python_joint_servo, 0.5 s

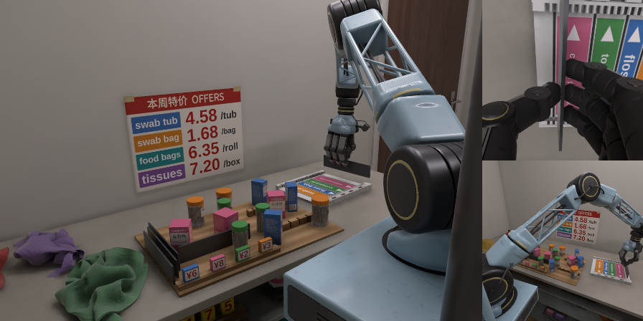R joints 33 51 -20 71 21 63 -144, 657 -559 107, 2 6 -100, 3 100 6, 0, tips 0 -12 175, 30 8 178, 0 9 178, -30 10 177. Torso joints 497. Camera -156 552 499, 76 -58 -28, -61 -79 -4
arm.servo_j([0.577, 0.899, -0.349, 1.244, 0.368, 1.092, -2.522])
arm.gripper.move(0.000)
arm.move_thumb(0.000, -0.012, 0.175)
arm.move_index(0.030, 0.008, 0.178)
arm.move_middle(0.000, 0.009, 0.178)
arm.move_ring(-0.030, 0.010, 0.177)
torso.move(0.497)

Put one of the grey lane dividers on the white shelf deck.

arm.servo_j([0.615, 1.006, -0.319, 1.096, 0.427, 1.156, -2.525])
arm.gripper.move(0.001)
arm.move_thumb(0.000, 0.008, 0.165)
arm.move_index(0.030, -0.002, 0.173)
arm.move_middle(0.000, -0.005, 0.172)
arm.move_ring(-0.030, -0.002, 0.172)
torso.move(0.498)
